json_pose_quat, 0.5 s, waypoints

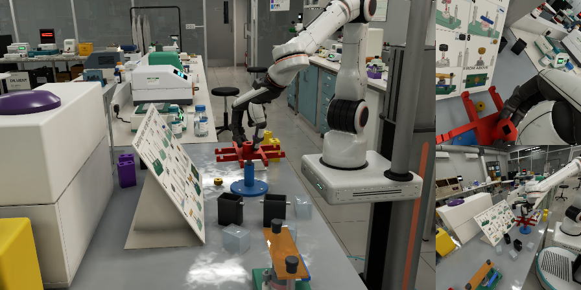R 438 158 1005, -1 0 -100, 58 -82 -1, 31, tips 22 41 176, 33 92 177, 8 92 178, -14 61 80, -31 59 72. Base. Camera 652 1279 1374, -10 -94 -31, -99 11 -2
{"arm": {"position": [0.438, 0.158, 1.005], "rotation": [0.002, -0.953, -0.304, 0.003], "gripper": 0.031, "thumb": [0.022, 0.041, 0.176], "index": [0.033, 0.092, 0.177], "middle": [0.008, 0.092, 0.178], "ring": [-0.014, 0.061, 0.080], "little": [-0.031, 0.059, 0.072]}, "base": [0.000, 0.000, 0.000]}

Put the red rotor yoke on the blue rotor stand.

{"arm": {"position": [0.438, 0.157, 0.979], "rotation": [-0.001, -0.953, -0.304, 0.004], "gripper": 0.016, "thumb": [0.022, 0.067, 0.168], "index": [0.032, 0.081, 0.174], "middle": [0.008, 0.078, 0.172], "ring": [-0.014, 0.062, 0.079], "little": [-0.030, 0.059, 0.072]}}
